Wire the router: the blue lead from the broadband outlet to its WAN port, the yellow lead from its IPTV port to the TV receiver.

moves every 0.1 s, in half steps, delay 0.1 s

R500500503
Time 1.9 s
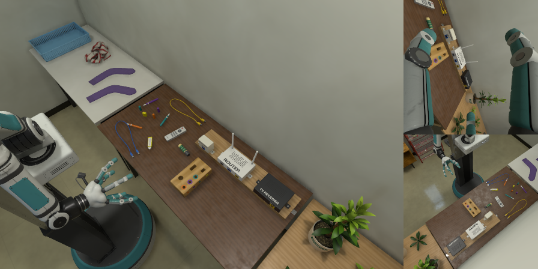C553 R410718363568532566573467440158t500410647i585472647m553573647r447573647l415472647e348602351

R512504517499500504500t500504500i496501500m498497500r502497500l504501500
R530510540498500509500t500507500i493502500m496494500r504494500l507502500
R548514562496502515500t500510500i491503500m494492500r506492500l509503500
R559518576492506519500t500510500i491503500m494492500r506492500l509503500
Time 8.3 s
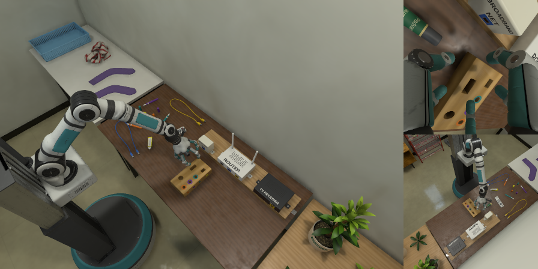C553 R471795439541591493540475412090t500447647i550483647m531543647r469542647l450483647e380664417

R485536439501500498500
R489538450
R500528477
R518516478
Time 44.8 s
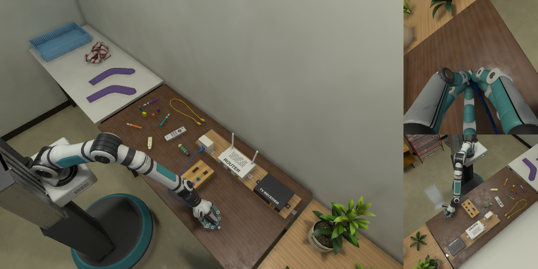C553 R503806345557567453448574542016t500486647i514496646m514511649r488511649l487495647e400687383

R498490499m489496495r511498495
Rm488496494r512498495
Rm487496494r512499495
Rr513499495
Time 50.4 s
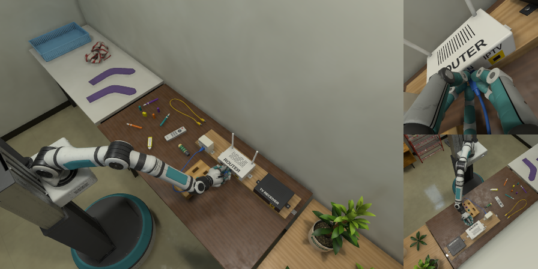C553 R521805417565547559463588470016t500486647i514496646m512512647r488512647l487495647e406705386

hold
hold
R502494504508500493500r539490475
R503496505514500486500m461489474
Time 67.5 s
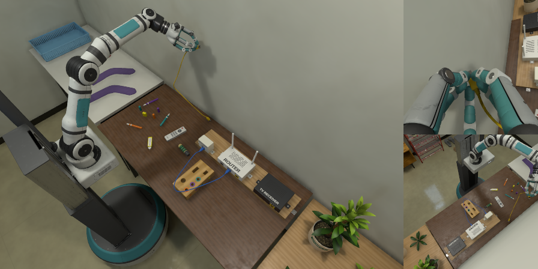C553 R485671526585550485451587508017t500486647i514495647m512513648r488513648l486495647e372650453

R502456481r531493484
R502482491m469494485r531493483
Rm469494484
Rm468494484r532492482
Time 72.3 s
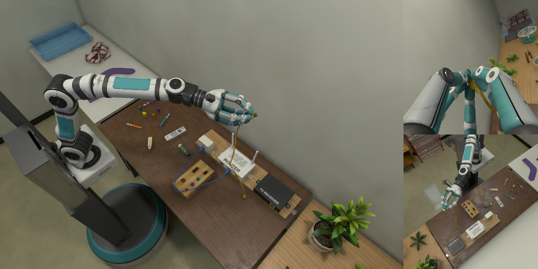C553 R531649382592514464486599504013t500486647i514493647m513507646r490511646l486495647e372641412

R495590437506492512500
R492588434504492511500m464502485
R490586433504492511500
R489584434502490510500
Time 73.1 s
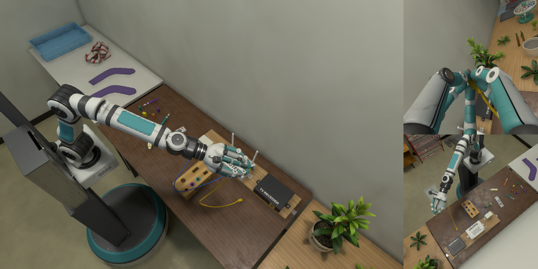C553 R529687354593530477470595505014t500486647i515494647m513507646r490511647l486495647e378644402

R483584432502490507500
R484586438501490508500
R485590449502490510500m465503485
R490580468501492508500
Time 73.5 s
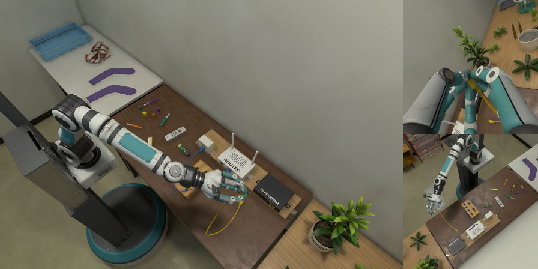C553 R526706339592536485464593504014t500486647i515494647m514507646r490511647l486495647e383649394

R494564485499492507500
R497536497m464502485r537489475
hold
hold
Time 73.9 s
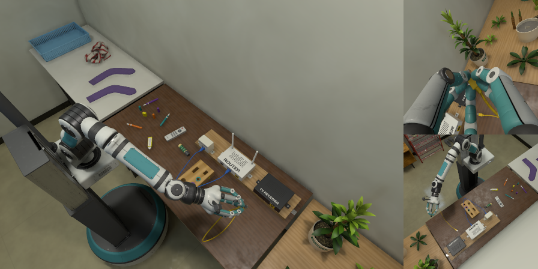C553 R525720335591541490460591503015t500486647i515494647m514508646r491512647l486495647e388653389

hold
hold
hold
hold
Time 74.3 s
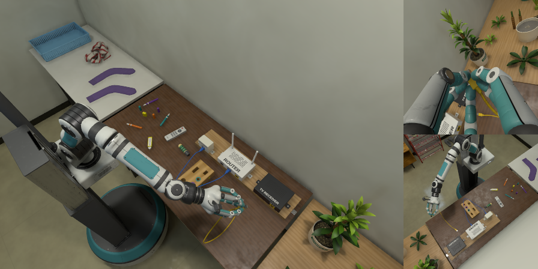C553 R525720335591541490459591503015t500486647i515494647m514508646r491512647l486495647e388653389

R496498505
hold
hold
R499496502m463501485
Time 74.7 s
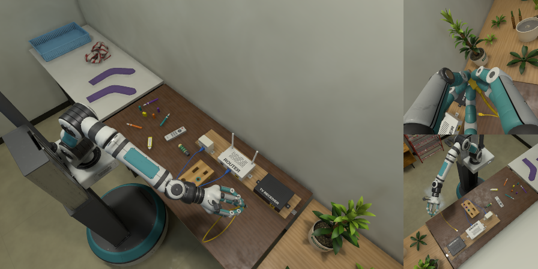C553 R525721335591541490459591503015t500486647i515494647m514508646r491512647l486495647e388653389

hold
R497502503502498501500
R498524506500494503500r536488474
R503550513501490506500m463501484
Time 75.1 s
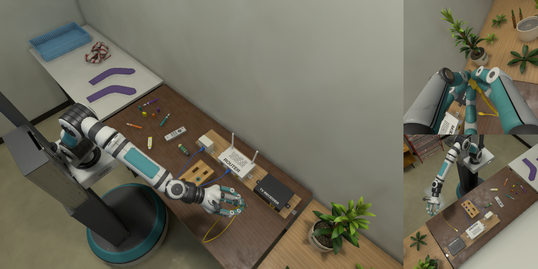C553 R525721336591541491459591503015t500486647i515494647m515508647r492512647l486495647e388653389

R508574532501484508500
R511584550501478508500
R511586563499474507500m462501484
R509584569498472509500
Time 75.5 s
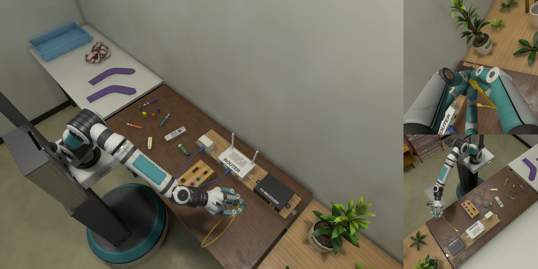C553 R527738344589546503454589497016t500486647i515494647m517507646r494514647l486495647e393657386

R506584569498472509500
R503584569499474507500
R500582570499474507500
R499582568498472506500r529482475
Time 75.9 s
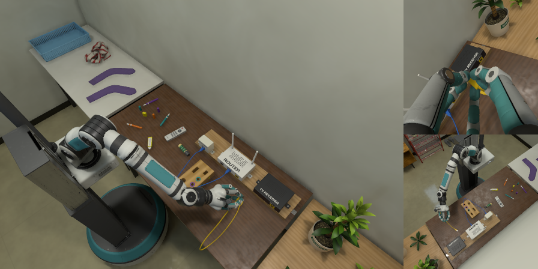C553 R528756359583552519450586486017t500486647i514492647m517503645r497517647l486495647e401664385

R497582570499472504500r528481475
R497582570499472504500i500504500m461506486r527480475
R496582569499472504500m461507487
R494582570497474503500i501504500r526479475
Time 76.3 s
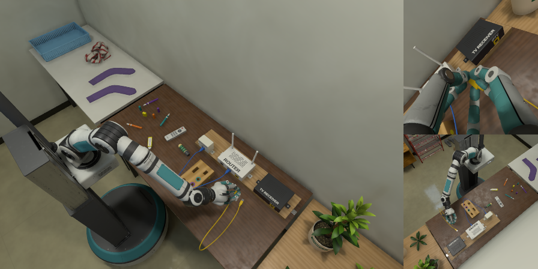C553 R528775374576555535451583475016t500486647i514491647m516503645r497517647l486495647e409673385

R494582570499474502500m461508487
R494580570499474502500r525478475
R493584569499476502500i501504500m461509488
R494578567500478500500m462510488r525478475
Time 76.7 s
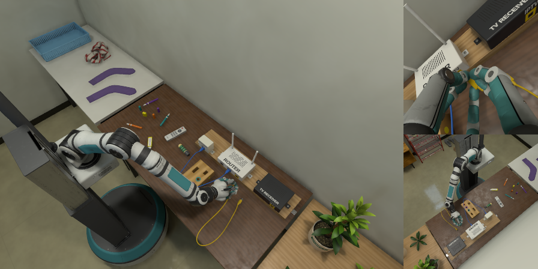C553 R527793390566557548455582465015t500486647i514491647m516502645r496516647l486495647e417684386

R495566557500480500500i502504500r526479474
R494550542500486500500m462511489r526478474
R495526522m462512489r525478474
R497504507500498500500i502504500
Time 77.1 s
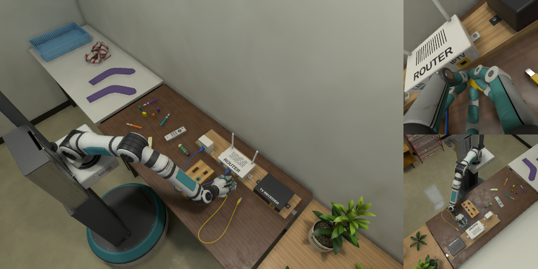C553 R526807401560557556460582459015t500485647i514491647m516502645r496515647l486495647e423695388

Rm462513490r524478475
Rr524478475
Ri502504500m462514491r524478475
Ri502504500r523478476
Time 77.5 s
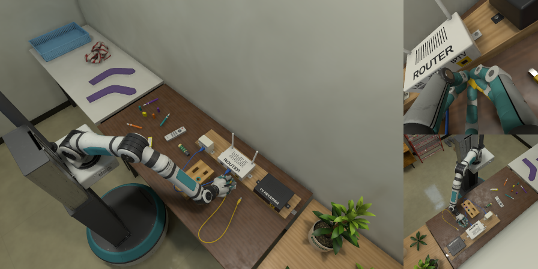C553 R526807401559557557460582459014t500486647i515491647m516503645r494512646l486495647e423696388

R498496499m462514490
Ri501504500
Rm463513489r525484478
Rr526486479
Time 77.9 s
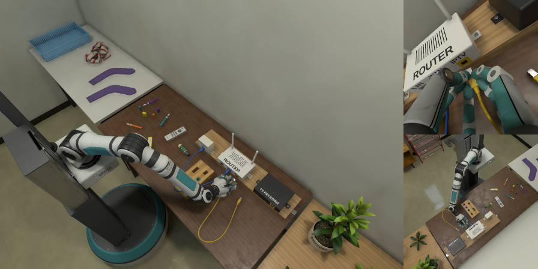C553 R526807401559557557460582459012t500486647i517494647m514511648r491504643l485493647e423696388

Rm476498488r517498490
Ri499501499m510498504r487512514
Rm516499507r480516519
Ri498501499m517497507r481516517
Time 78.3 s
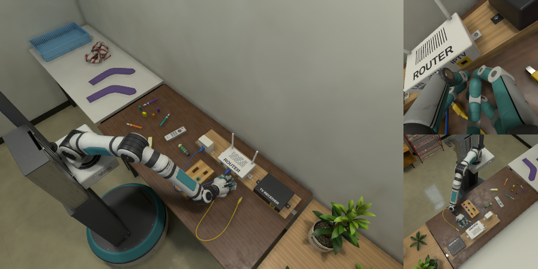C553 R526807401559557557460582459013t500486647i518495647m490518642r508498633l486495647e423696388

Rr488512510
R491494495502500501500t500498500i500499500m504497500r492509505l498500500
R474484481505496507500t500494500i504498500m503501499r494509503l495499500
R457474470510492513500t500491500i507497500m506504499r494509501l492498500
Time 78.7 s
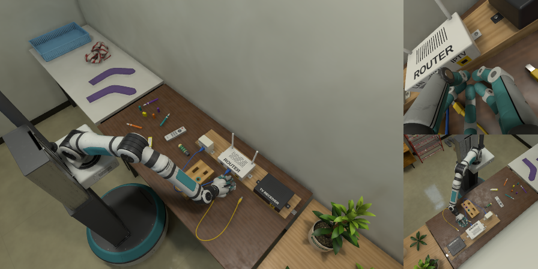C553 R525806401559557557459582460015t500485647i516495646m505516647r491511646l485495647e423696388

R446474469512488520500i506498500m508503499
R443482472511484524500
R443492475509484528500
R445500479506486528500
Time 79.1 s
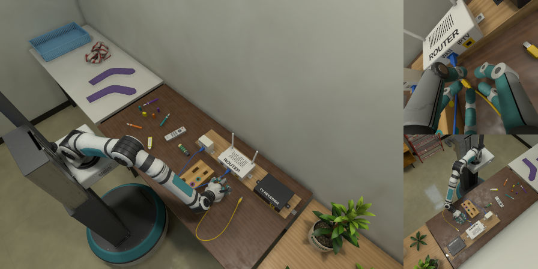C553 R514802394544560567450578462030t500477647i522493646m512519646r487518647l478493647e419693382

R450502482505488525500
R459500487503492518500m501500501
R477500494502496510500
R491498498
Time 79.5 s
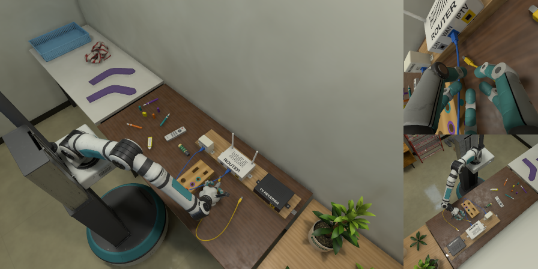C553 R504803391529564571441571461031t500476647i523493646m513519647r486518647l478493647e418693379

hold
hold
B500498500
B500491500
B500479500
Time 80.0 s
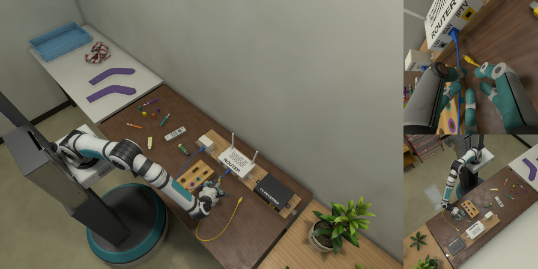C553 R504803391529564572441571461031t500476647i523493646m514519647r486518647l478493647e418694379

B500466500
B499455501
B499449501
B499447501
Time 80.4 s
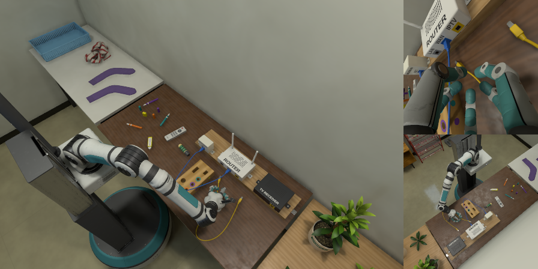C553 R512803382529564571441571461031t500476647i523493646m514519647r486518647l478493647e427694369

B500449500
B500454500
B500463500
B500474501
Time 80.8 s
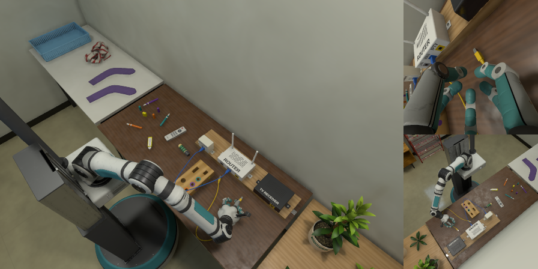C553 R528803365528564572441571461031t500476647i523493646m514519647r486518647l478493647e442694353

B500487500
hold
hold
hold
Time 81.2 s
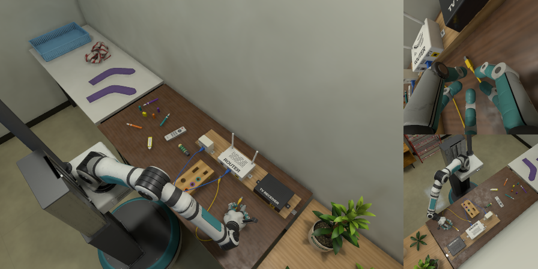C553 R533803360528564572441571461031t500476647i523493646m514519647r486518647l478493647e447693348

hold
hold
hold
hold
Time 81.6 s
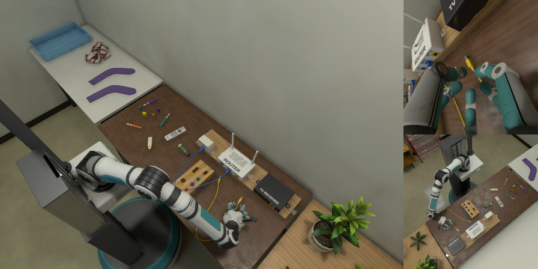C553 R532803361528564572441571461031t500476647i523493646m514519647r486518647l478493647e447694348

R516510531
R533524561
R540530574
R535528568
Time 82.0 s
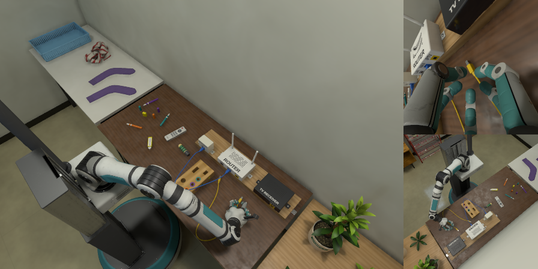C553 R536805367528564572441571461031t500476647i523493646m514519647r486518647l478493647e449696351

R521526543
R508522519
R500516503
R497510500
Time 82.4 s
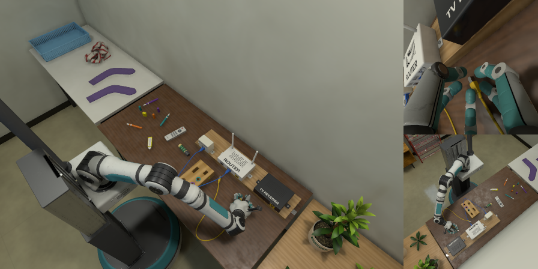C553 R542812377528564572441570461031t500476647i523493646m514519647r486518647l478493647e453702356

R493506502
R489504507r501504501
R488502508m500501500
R487502510m500502500r500507502
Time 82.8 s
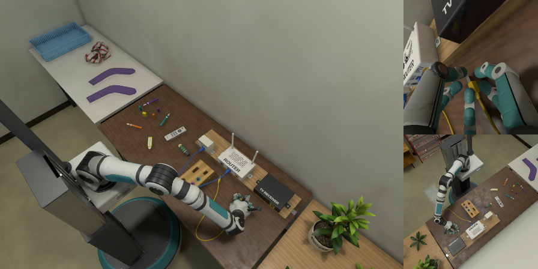C553 R541813377529564572441571461028t500476647i523493646m514518647r487515645l478493647e453703356

R487502510498500496500
R485502509494500492500r499509503
R485502509490500487500m501503500
R484502510488500483500r499510504
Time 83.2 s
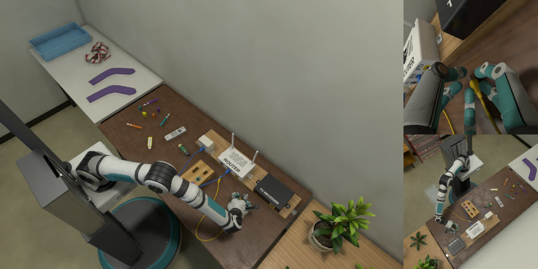C553 R539813378531564570443571459028t500476647i523493646m513518646r487515645l478493647e453699357

R482504509487500481500m501503501r501509503
R482504509485500480500
R482504509485500480500r501502500
R484506510485500480500t500502500i499500500r502497499l502501500
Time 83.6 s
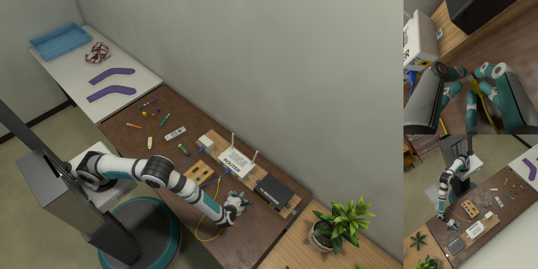C553 R537814380539566564453574452033t500476647i523493646m515518646r486523648l478493647e451693359

R487506507t500505500i496501500m499501500r500498499l505502500
R491506505495500496500t500505500r499499500l505501500
Rt500505500i495502500l506501500
R493504505t500505500i495502500l506502500
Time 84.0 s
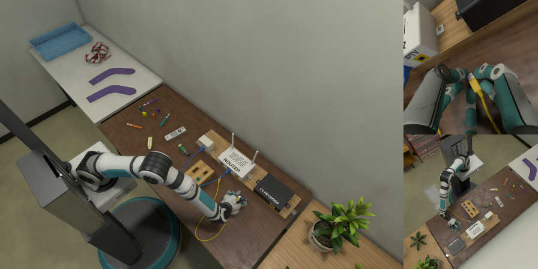C553 R535814381545567559460574447027t500481647i520493647m516518646r487518646l481494647e450689361

Rt500505500i495502500l506502500
R493504505t500506500i495502500l506502500
R492504504t500506500i495502500l506502500
Rt500506500i495501500l506502499
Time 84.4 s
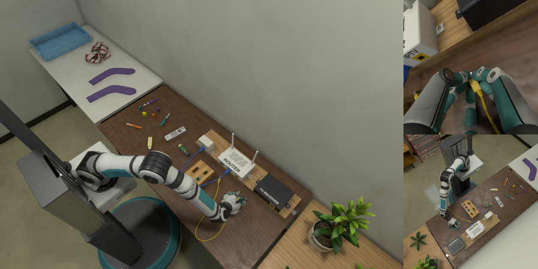C553 R535815381545567558460574446023t500487647i515496647m517517646r488517646l488496647e450689361

R495502503t500506499i494501499l508502501
R495498503t500498499i501499499m491494500r504495501l504500501
R495488503t500495498m490493500r505494501l496497497
R496474502t500496499m489493500r506493500
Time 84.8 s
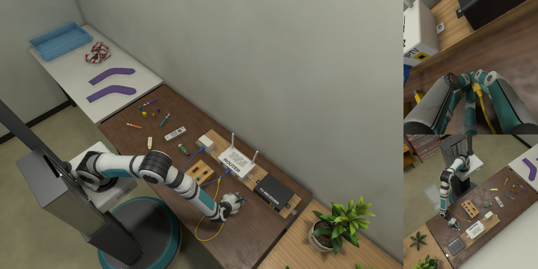C553 R534815382545567558459574446020t500490648i512497647m516516647r488516646l491499651e450689361

R497460500i501499500m489494498r507495499
R497454500m489496497r509496497
R498454499r509496496
R498462499m489498496r510496496
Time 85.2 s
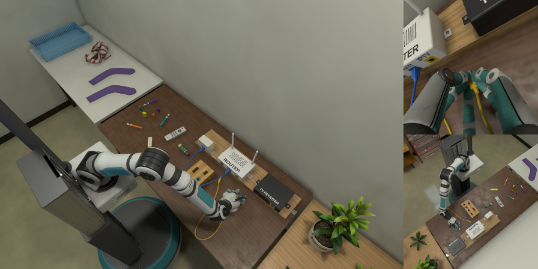C553 R534808382545567559459574447016t500486647i513495646m512511649r486512649l487496646e447684362

R497478500m489498495r511496495
Rm488498495
Rm488499495r512496495
Rm488499495r513497494
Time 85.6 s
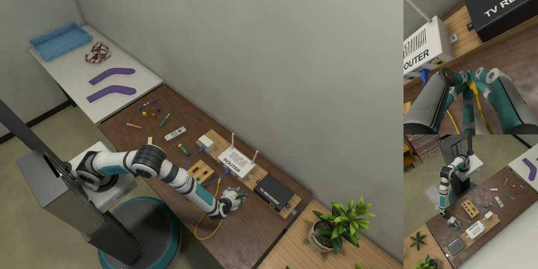C553 R534803382545567559459574447016t500486647i513495646m511510648r486510648l486495646e446680363

Rm487500495
Rm487500495r514497494
Rm486500494r515497494
R499490494501502498500
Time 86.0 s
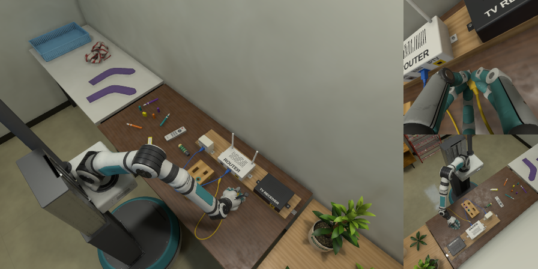C553 R534803382545567559459574447016t500486647i513495646m511510647r486510648l486495646e446680363

R503470474501508498500m485500495r516497493
R506446451503514497500r517497493
R509428435505520497500m484501495
R511422429505524497500r518497493
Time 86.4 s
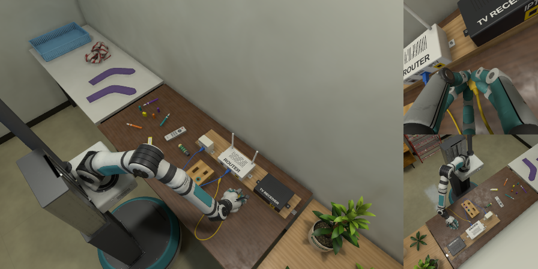C553 R535797376549566557457575450016t500486647i513495646m512511647r486510647l486495646e443677361

R511420426505524494500m483500494r519497492
R512418425504522493500m482500494
R512418425505522494500r520498492
R513418428506522492500m481500494r521498492
